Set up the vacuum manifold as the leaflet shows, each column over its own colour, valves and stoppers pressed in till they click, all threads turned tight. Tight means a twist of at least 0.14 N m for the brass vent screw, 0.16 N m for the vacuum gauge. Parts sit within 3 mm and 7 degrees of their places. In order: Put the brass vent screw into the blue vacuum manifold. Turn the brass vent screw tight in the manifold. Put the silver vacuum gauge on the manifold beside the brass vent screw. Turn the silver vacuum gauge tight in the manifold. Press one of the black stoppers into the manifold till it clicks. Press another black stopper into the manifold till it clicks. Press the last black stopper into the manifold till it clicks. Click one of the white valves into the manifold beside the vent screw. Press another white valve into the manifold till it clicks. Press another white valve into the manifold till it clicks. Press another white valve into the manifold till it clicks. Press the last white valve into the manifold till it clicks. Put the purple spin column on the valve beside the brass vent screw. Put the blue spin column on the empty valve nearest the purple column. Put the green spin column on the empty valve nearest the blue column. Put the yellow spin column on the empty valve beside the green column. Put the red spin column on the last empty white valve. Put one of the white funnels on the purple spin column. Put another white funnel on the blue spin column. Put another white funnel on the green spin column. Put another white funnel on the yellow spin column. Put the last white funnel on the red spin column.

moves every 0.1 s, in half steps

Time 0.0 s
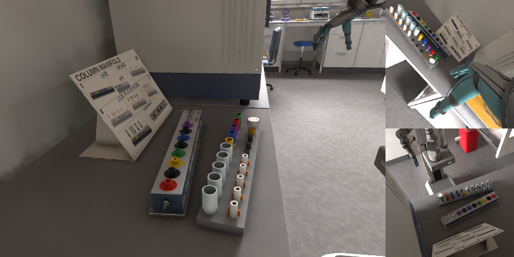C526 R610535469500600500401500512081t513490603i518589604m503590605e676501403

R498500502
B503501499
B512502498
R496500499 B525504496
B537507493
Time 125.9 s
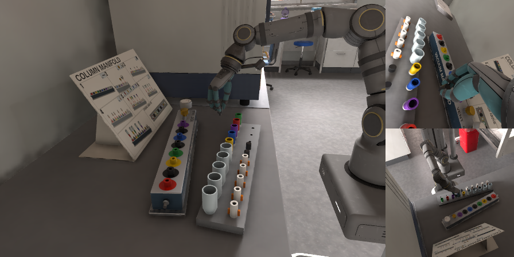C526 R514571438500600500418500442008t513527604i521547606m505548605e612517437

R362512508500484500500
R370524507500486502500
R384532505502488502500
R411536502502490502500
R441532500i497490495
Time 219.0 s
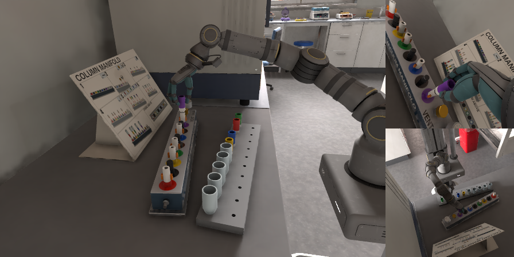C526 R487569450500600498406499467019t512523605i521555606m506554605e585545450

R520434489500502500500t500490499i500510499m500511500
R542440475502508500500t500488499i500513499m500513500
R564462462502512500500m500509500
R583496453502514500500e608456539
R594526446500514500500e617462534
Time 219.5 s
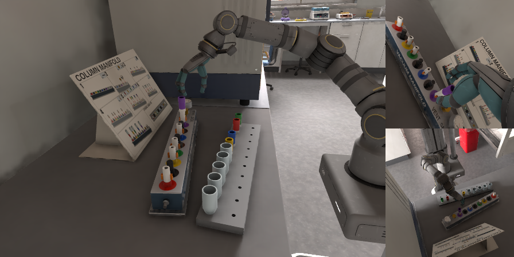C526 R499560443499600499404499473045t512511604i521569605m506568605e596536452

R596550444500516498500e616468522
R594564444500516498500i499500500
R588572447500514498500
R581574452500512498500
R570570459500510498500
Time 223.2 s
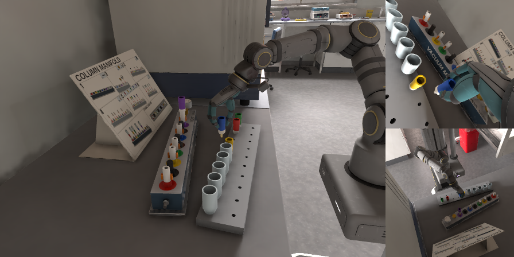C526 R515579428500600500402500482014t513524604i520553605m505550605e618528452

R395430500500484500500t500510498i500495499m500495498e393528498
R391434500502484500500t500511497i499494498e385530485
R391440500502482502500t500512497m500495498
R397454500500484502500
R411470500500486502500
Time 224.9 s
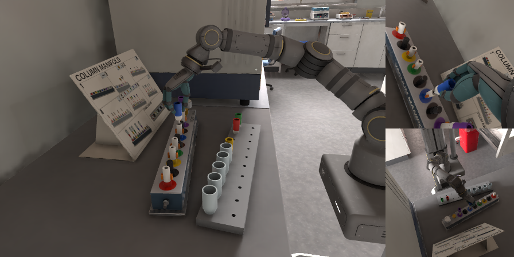C526 R485568428500600499406500466014t513525604i520552605m506550605e585539445

R500516502
R500518500
R500516500
R500512500
hold
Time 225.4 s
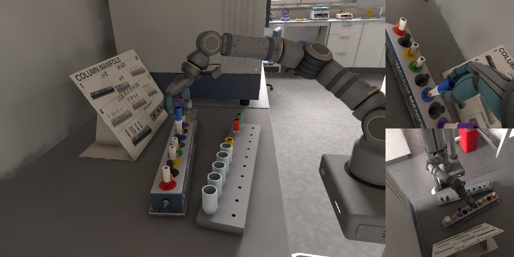C526 R485571428500600500406500466014t513525604i520552605m506550605e585540447

hold
hold
Rt500506499i500497499m500497499
Rt499500500i500499500m500499500
Rt500499500i500501500m500501500
R500498500t500499500i500502500m500502500
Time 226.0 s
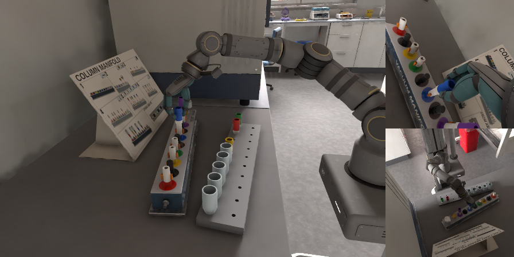C526 R485571428500600499406500466015t512523605i520553605m506550606e585540447

R500486500t500498500i500503500m500503500
R502468500t500498500i500503500m500503500
R511444508500502500500t500492500i500508500m500511500
R526432516500504500500t500487500i500513500m500516500
R552438535500508500500t500490500
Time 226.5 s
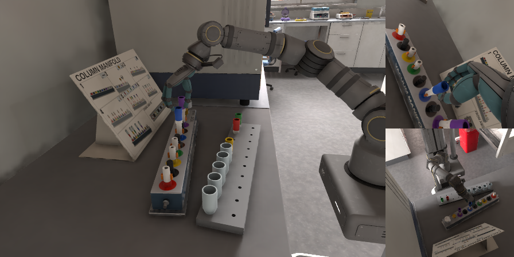C526 R487563429500600500406500467032t512516605i520561605m506560606e586538445

R576458551500510500500
R592488565500512500500
R600512568500512500500
R602532568500512498500
R600542566500512498500
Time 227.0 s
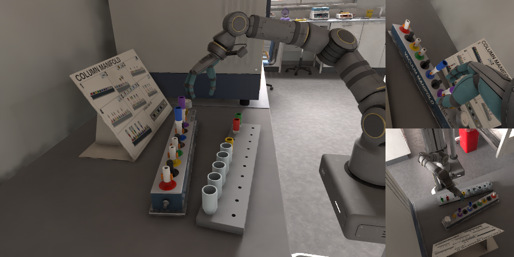C526 R506561442499600500403499475046t512510605i520568605m506568606e607532454

R598552566500512498500e607510530
R594556563500512498500
R590562563500512498500
R587564558498512498500
R576562551498510498500
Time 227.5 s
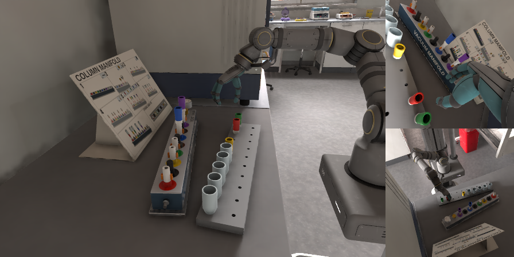C526 R526573455500600500401500484046t512510605i520568605m506568606e629535458

R561556540500508500500
R541544528
R524532517
R509518507
R504508503500500498500
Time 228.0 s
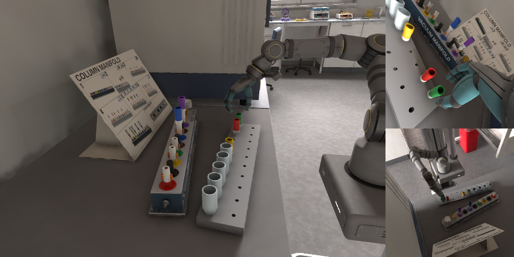C526 R535582461499600500401499488046t512510605i520568605m506568606e639538459

R500502500
hold
hold
R498516502t501506500i500495500m500495500
R496530501e499512508
R496542501i500495500m500495500
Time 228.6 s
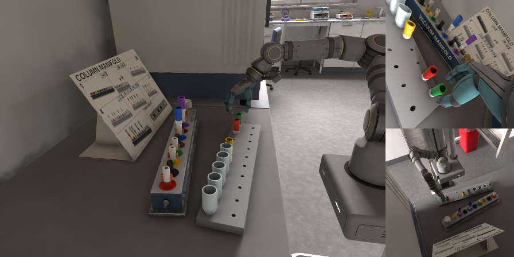C526 R536584462500600500401500488041t512512605i520566605m506566606e639539459

R496542499t500505500i500495500m500494500
R500536500t500504500i500495500m500494500
R500526500t500504500i500495500m500494500
R500516500t500504500i500495500m500494500
Rt500505500i500495500m500494500
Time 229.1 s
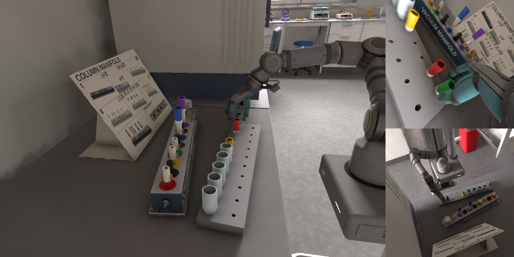C526 R535592462500600500401500488027t513519605i520558605m506558606e639541460

Rt500505500i500495500m500494500
Rt500505500i500495500m500494500
Rt500505500i500495500m500494500
Rt499500500i500494500m500499500
Rt500506498i500498499m500498498
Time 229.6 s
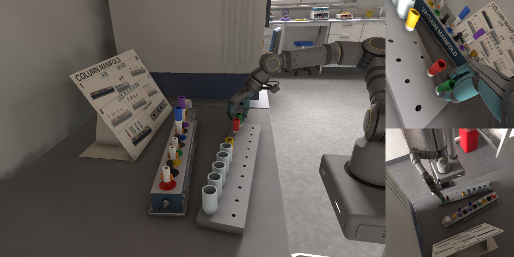C526 R535592462500600500401500488016t513523605i520552606m506550606e639541460

Rt501511496i499497498m499496497
Rt501514496i499497498m499495497
R498498500t501510498
R498486500t501508498m500495498
R498470500
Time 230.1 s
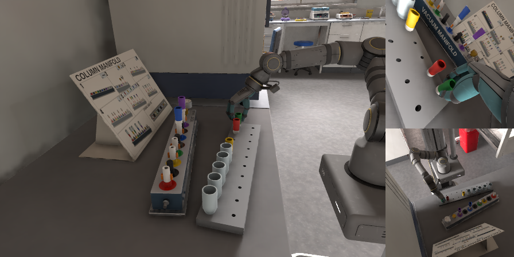C526 R535592462500600500401500488014t513525604i520552605m505550605e639540460

R498450500m500496499
R495434495
R482416481500498500500
R468406467500496500500e465476491
R452408449500494500500e447472491
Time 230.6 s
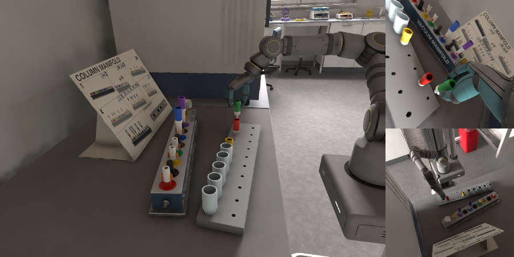C526 R534579460500600500401500487014t513525604i520552605m505551606e636536458

R438418435500494500500e435470489
R427434424500492500500
R423450415500490500500
R419464412500490500500
R417472410500490500500
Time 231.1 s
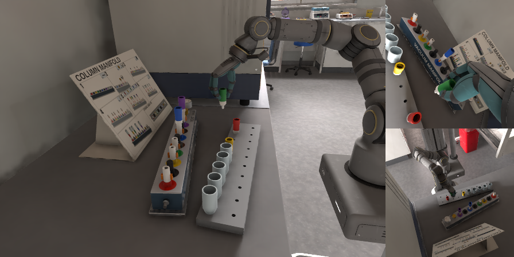C526 R518563443501600500402501481014t513525604i520552605m505551606e619530455

R415480408498490502500
R415488408500490502500
R415496408500490502500t501510497i499495498m500495497
R415502410500490500500t501511497i499494498m500494497e404514461
R417508410500490500500t501512496
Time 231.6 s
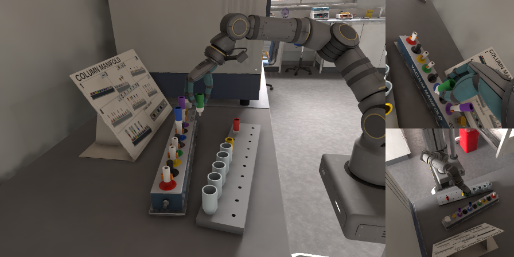C526 R499561423501600500404501473014t513525604i520552605m505550605e599529447

R419514412500490502500t501512497
R428518422500490502500
R440522433500492502500
R459522456
R477520473
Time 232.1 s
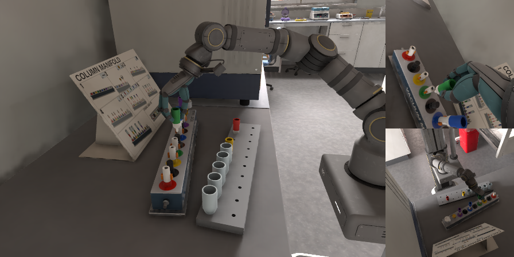C526 R484565407501600500406501467014t513525604i520552605m505550605e582534438

R489512488
hold
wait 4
R502498502
hold
hold
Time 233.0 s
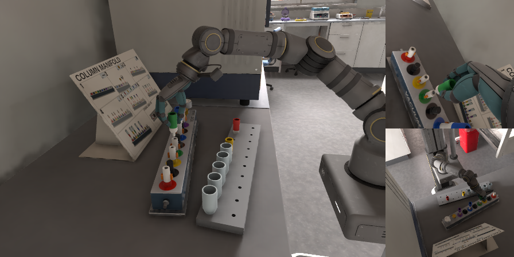C526 R483566405500600500406500467014t513525604i520552605m505550605e581535437

R500498502
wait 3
R502504500
R502508500
R502512500
R502514500
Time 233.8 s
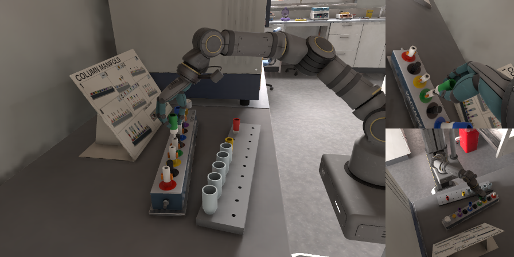C526 R483568406500600500406500467014t513525604i520552605m505550605e581535437

R502518500
R502518502
R500516502
R500512502500498500500
hold
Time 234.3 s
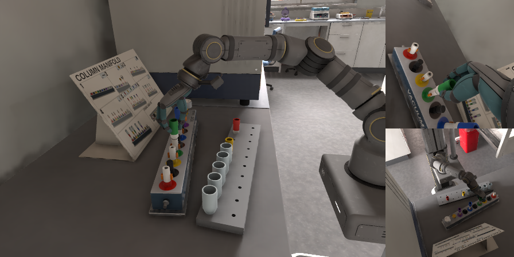C526 R483571406500600500406500467014t513525604i520552605m505550605e582536439

hold
hold
Rt501509498i499495499m500496499
Rt500503500i500498500m500499500
Rt500499500i500501500m500501500
R500496500t500499500i500501500
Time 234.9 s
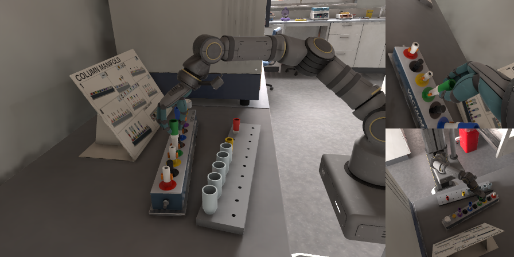C526 R483571406500600500406500466016t513524605i520553605m505551606e582536439

R500486500t500498499i500502499m500502499
R502468500t500498500i500503500m500503500
R510444503500502500500t500495500i500506500m500508500
R521428507500504500500t500490500i500511500m500513500
R547430514500508500500t500489500i500512500m500514500
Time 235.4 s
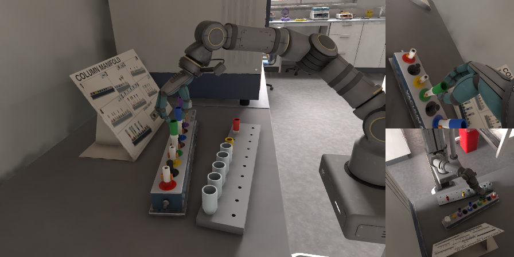C526 R485563406500600500406500467028t513518605i520559605m506559605e583533437

R571450524500512500500
R593484529500516500500
R605516532500518500500
R605544530500518498500e615468534
R601562530500516498500
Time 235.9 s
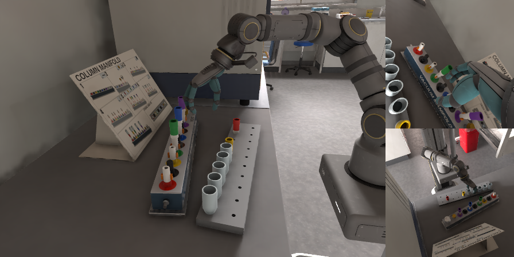C526 R506562412499600500402500480045t513510605i520568605m506569605e603524443

R591576528500514498500
R581582525500512498500
R564582519498510498500
R545574514
R525558507498504500500
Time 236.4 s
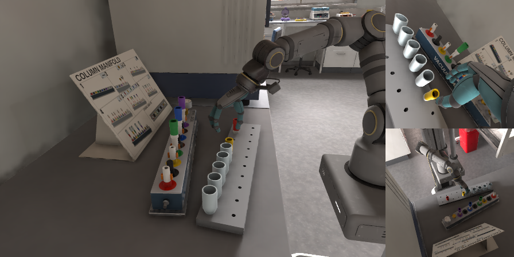C526 R520577416500600500401500487046t513510605i520568605m506569605e620522446

R512540504500502500500
R504522503
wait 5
R498500500
hold
hold
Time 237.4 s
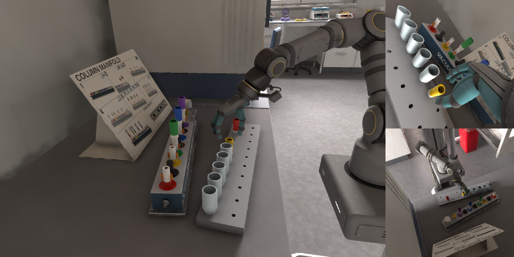C526 R522583417500600500401500488046t513510605i520568605m506569605e621521445

hold
R498514502t500504500i500497500m500497500e493504505
R498530502t500506500i500495500m500495500
R498542500t500506500m500495500
R500544500t500505500i500495500m500495500
R500536500t500504500i500495500m500495500
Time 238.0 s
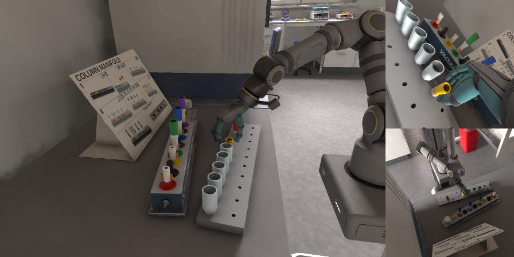C526 R521588417500600500401500488036t513515605i520563605m506564605e619521445

R500526502t500504500m500495500
R500516500t500504500i500495500m500495500
Rt500505500i500496500m500495500
Rt500505500i500496500m500495500
Rt500505500i500495500m500495500
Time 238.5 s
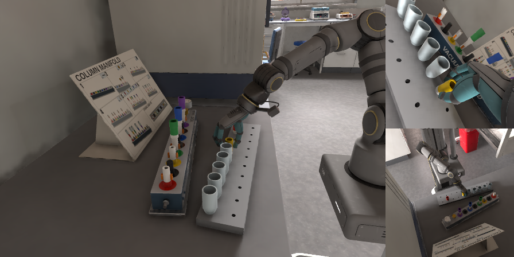C526 R521592417500600500401500488022t513522605i520556605m505556605e618521444

Rt500505500m500495500
Rt500505500i500495500m500495500
Rt500501500i499500500m500499500
Rt500506498i499498499m500498499
Rt501511497i499496499m500496498
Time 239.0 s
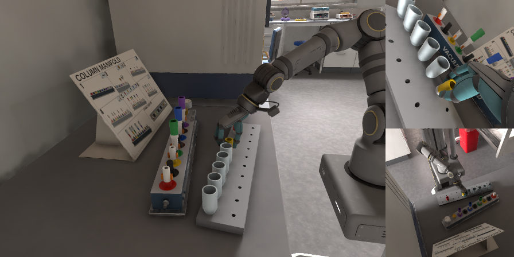C526 R521592417500600500401500488016t513524605i520553606m506552606e618521444

R500496502t501514495i499494498m499494497
R500484502t501512496
R498468500t501513496i499493498m499493497
R496446497
R489426494
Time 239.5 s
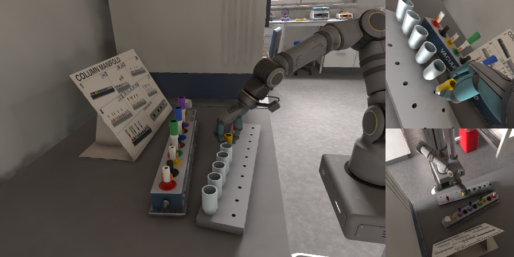C526 R521589417500600500401500488014t513526604i520553605m505552605e619521445

R474406486500496500500e485508506
R455398476500492500500
R434400463500488500500
R419410455500486500500
R406426445500486500500
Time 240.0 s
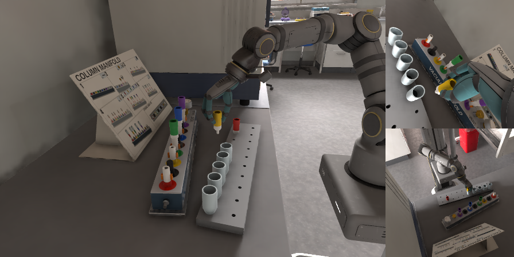C526 R511567411500600500402500482014t513526604i520553605m505551605e610522444

R399442442500484500500
R391462437500482500500
R391484437500482500500
R405512443500486502500
R425534456500488502500
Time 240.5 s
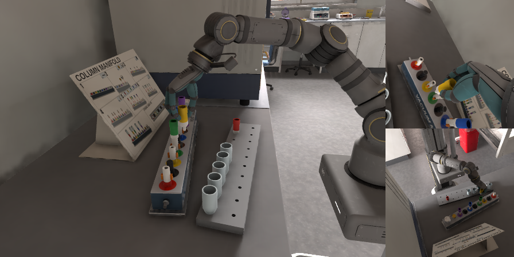C526 R489560398501600500405501470014t513526604i520553605m505551605e585529434

R453540474
R475534489
R490522497
R498510500
hold
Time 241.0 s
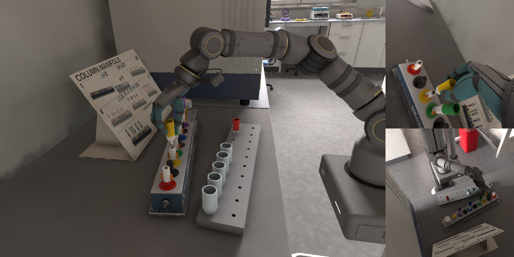C526 R482566394501600500406501467014t513526604i520553605m505551605e579533431

hold
hold
hold
R502502502498500502500t500512497m501495498
R504506503496500503500
R504512503
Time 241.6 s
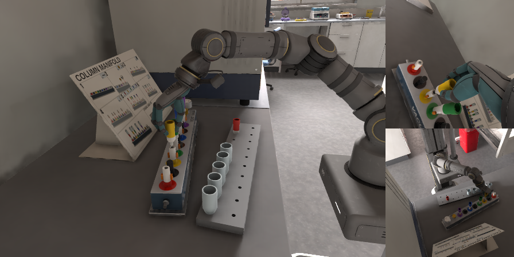C526 R483567394500600499406499467014t512526605i520552605m506552605e579533432

R502514502
R500518502
R500518500
R500516500
R500510500
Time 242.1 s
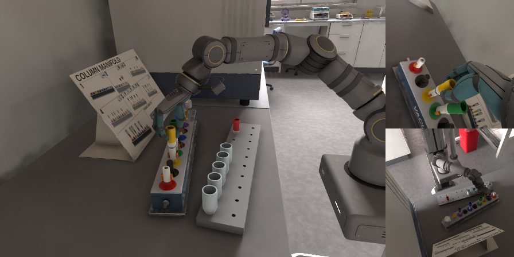C526 R483571394499600498406498467014t512526605i520552605m506552605e580534434

R500506502
Rt502513496m499494498
hold
hold
Rt501506498i499497499m500497499
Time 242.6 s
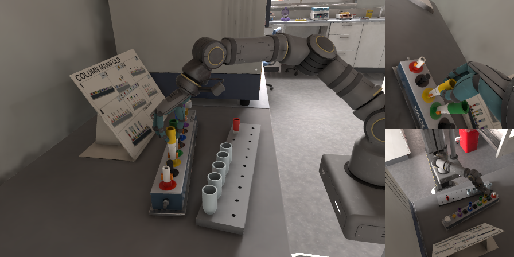C526 R483571394499600498406498467014t512526605i520552605m505552605e580534434

Rt500499500i500499500m501500500
Rt500499500i500501500m501501500
R500498500t500499500i500502500m500502500
R500484500t500498500i500503500m500503500
R502468502t500497500i500503500m500503500
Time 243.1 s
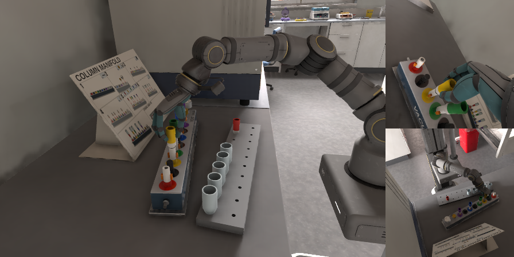C526 R483570394499600498406498467019t512523605i521555605m506555605e580534434

R509444509t500492500i500508500m500508500
R519432523500502500500t501488500i500513500m500513500
R542438548500506500500t501489500
R563456573500508500500
R579480591500510498500e587472558
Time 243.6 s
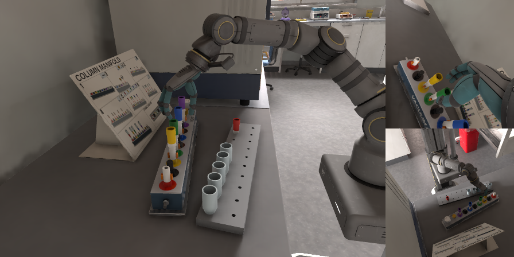C526 R489559401498600498405498469044t512511605i521568605m506567605e587529436

R584500598500510498500e595478559
R586516598502510498500e599486556
R584526598502510498500
R584534596500512498500
R582538596500512498500
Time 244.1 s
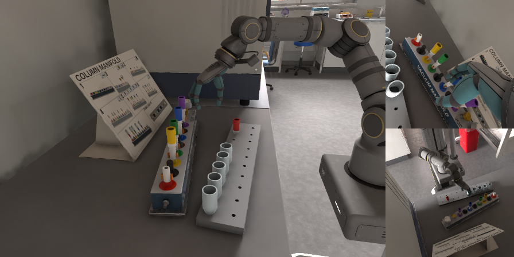C526 R509563424499600499402499478046t513510605i521568605m506568605e608526448

R582544594500510498500
R580548593500510498500e589520532
R577554591500510498500e585526530
R573558586500510498500e577528525
R563560573502508498500e566526517
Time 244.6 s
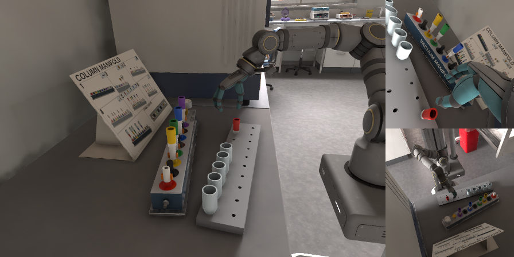C526 R526574444499600499401499486046t513510605i521568605m506568605e628530454

R551556559502506498500
R533548539
R517536522500502498500
R507520509
hold
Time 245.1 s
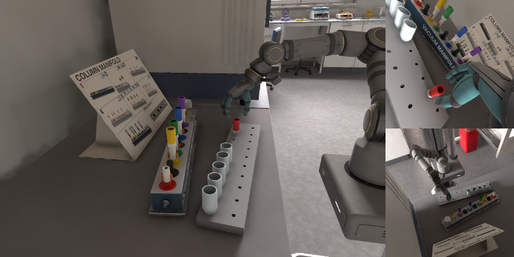C526 R532582451500600500401500488046t513510605i521568605m506568605e636533456

hold
R498500500
hold
R498502500t500503500i499497500m500497500
R498516500t500506500i499495500m500495500
R498530500m500495500
R498542500t500505500i500495500m500495500
R500544500t500505500i500495500m500494500
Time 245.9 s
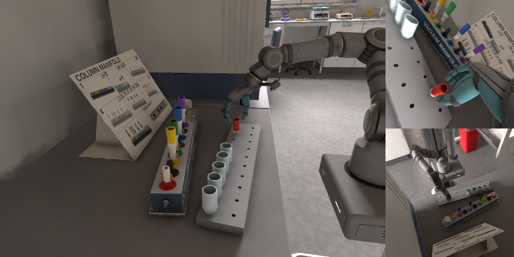C526 R532586451500600500401500488036t513515605i520564605m506563605e635534457

R500536500i500495500m500495500
R500526500t500505500i500495500m500494500
Rt500505500i500495500m500494500
R498506500t500505500i500495500m500494500
Rt500505500i500495500m500494500
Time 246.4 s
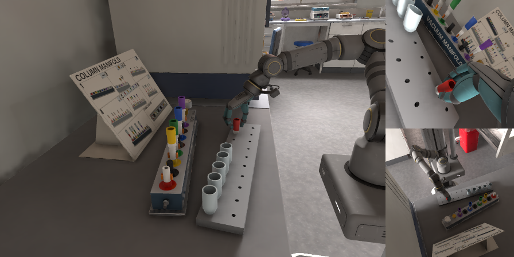C526 R532592450500600500401500488020t513522605i520556605m506554606e635534457

Rt500505500i500495500m500494500
R500500500t500501500i500494500m500494500
Rt500504499i500498499m499498499
Rt501510497i499497499m499497498
Rt501515495i499496498m499496497
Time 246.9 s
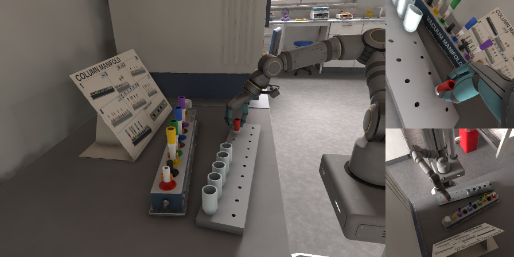C526 R532592450500600500401500488015t513523605i520552606m505550606e635534457

Ri499495498m500495497
R498498500t501513496i499493497m500494497
R498486500i499492498
R498470500i499492498
R493450491e499496496
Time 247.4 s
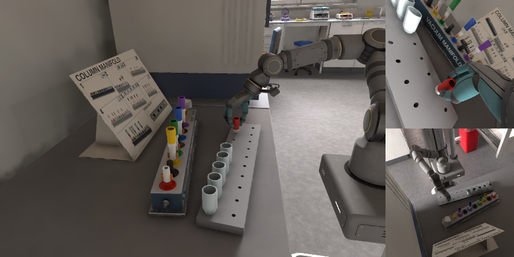C526 R532590450500600500401500488013t513526604i520553606m505550605e635534457

R485438478500498500500
R468430451500496500500
R455428429500494500500
R443432414500494500500
R438438407500492500500
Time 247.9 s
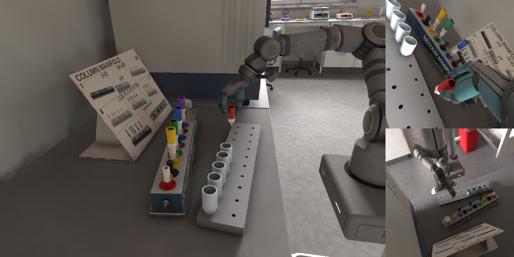C526 R525576440500600500401500485013t513526604i520553606m505550605e628529453

R435444400500492500500e425472472
R435450398500492500500
R435454398500492500500
R435458398500492502500
R433462398500492502500
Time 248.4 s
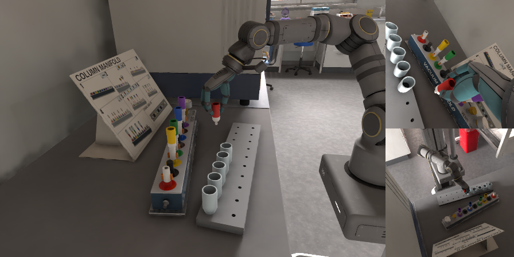C526 R511565418501600501402501479013t513526604i520553606m505550605e611523446

R431466396498492502500
R431470394498492500500
R431472394500492500500
R432478392500490502500
R432486392500490502500
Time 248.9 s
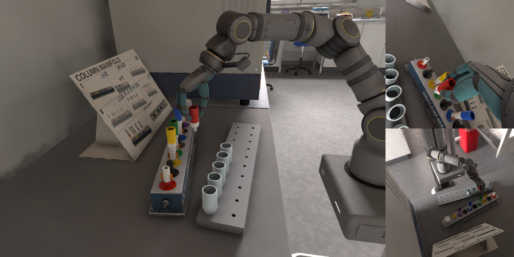C526 R496558395501600500404501473013t513526604i520553606m505550605e592524434

R432498392500490502500
R433510394500492502500e409552429
R449522414500492502500e410582462
R468522451500496502500e431580491
Re463554507
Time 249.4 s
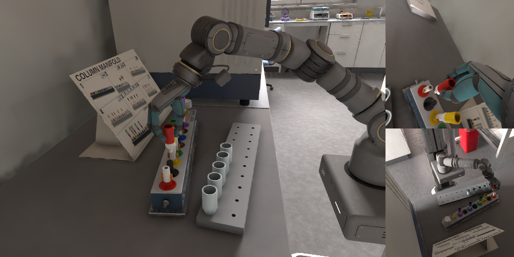C526 R483561375501600500406501467013t513526604i520553606m505550605e572537423

Rt500512497i498491497m500495498
hold
hold
hold
hold
